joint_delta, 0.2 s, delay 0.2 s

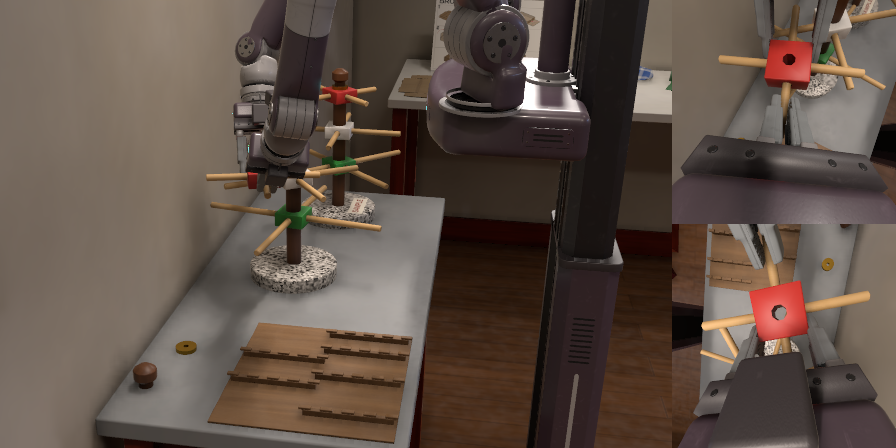R joints -24 52 11 87 51 38 -128, 440 96 257, -14 47 -87, 95 30 1, 57. L joints 26 22 52 96 82 46 -1, 409 184 269, 34 -63 -70, -94 -31 -17, 11. Torso joints 872. Base. Camera 70 1538 763, 15 -91 -38, -99 -17 1

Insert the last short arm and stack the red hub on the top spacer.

R495504501496513505492490 L505496497506492494504523 B500500500
